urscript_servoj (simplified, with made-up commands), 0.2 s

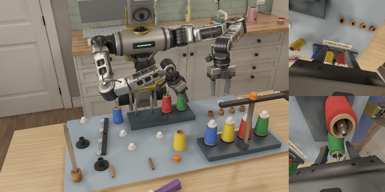R joints 66 3 -72 99 74 -85 -16, 326 140 983, -11 40 -91, -96 -26 0, 56. L joints 115 53 -109 99 -79 85 -135, 471 260 1074, 10 0 -99, 0 100 0, 56. Torso joints 449. Base. Camera 1401 -266 1652, -85 17 -50, 22 98 -4
right: servoj([1.1442, 0.0489, -1.2541, 1.7308, 1.2985, -1.4902, -0.2760])
right: rq_move(126)
left: servoj([2.0105, 0.9165, -1.9001, 1.7363, -1.3824, 1.4854, -2.3605])
left: rq_move(126)
set_torso([0.449])
set_base([0.000, 0.000, 0.0000])

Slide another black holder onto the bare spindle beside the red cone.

right: servoj([1.1446, 0.0492, -1.2532, 1.7318, 1.2987, -1.4903, -0.2760])
set_base([0.000, 0.000, 0.0002])
